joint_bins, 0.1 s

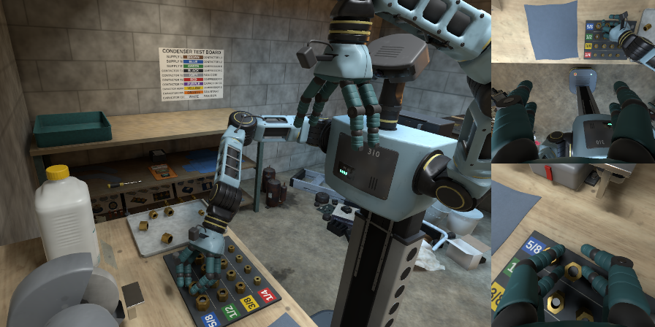R joints 95 23 -113 84 -112 37 -44, 632 -18 45, 55 33 -77, 51 -86 0, 21, tips 19 -19 131, 19 19 131, -19 19 131, -19 -19 131. L joints 156 15 -132 60 -30 111 -59, 443 159 452, 0 0 -100, 0 -100 0, 112, tips 19 66 131, 19 -66 131, -19 -66 131, -19 66 131. Torso joints 714. Base. Camera 819 489 581, -49 -78 -38, -86 52 5

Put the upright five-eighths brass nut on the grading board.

128 128 128 128 128 128 128 97 128 128 128 128 128 128 128 130 128 128 126 128 128 128 128 128 128 128 128 255 128 128 128 128 128 128 128 128 128 128 128 128 128 128 128 128
